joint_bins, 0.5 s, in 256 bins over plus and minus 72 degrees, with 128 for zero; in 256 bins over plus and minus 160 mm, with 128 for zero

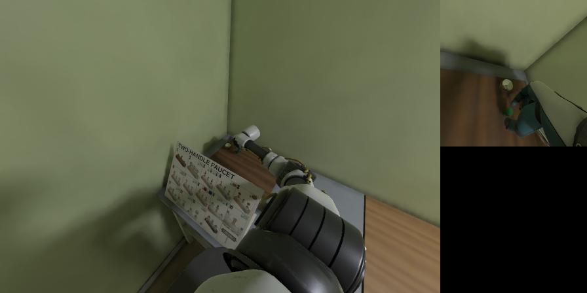R joints 5 54 72 41 -48 21, 426 -648 46, 0 0 -100, 87 -50 0, 17, tips 15 24 124, 15 69 125, 6 43 74, -10 40 66, -21 39 59. Torso joints 440. Base. Head -48 42. Camera 47 -69 689, 50 -55 -67, -74 -67 0

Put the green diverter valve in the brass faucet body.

129 127 126 127 129 127 11 128 135 128 128 120 128 128 128 128 128 128 128 128 128 128 128 128 128 128 128 128
